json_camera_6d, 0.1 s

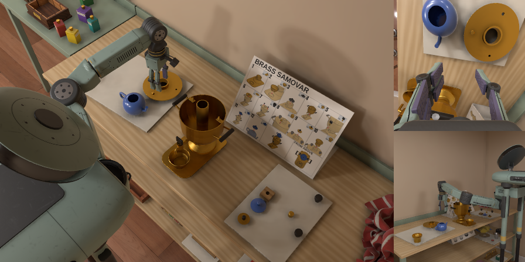R -142 -197 1534, 1 60 80, 46 -71 53, 60. Base. Camera 1311, -1 -58 -81
{"arm": {"position": [-0.142, -0.197, 1.534], "rotation": [-0.888, -0.361, 0.284, 0.459, -0.715, 0.528], "gripper": 0.060}, "base": [0.000, 0.000, 0.000]}

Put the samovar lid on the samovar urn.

{"arm": {"position": [-0.151, -0.206, 1.591], "rotation": [-0.915, -0.321, 0.246, 0.404, -0.745, 0.531], "gripper": 0.066}, "base": [0.000, 0.000, 0.000]}
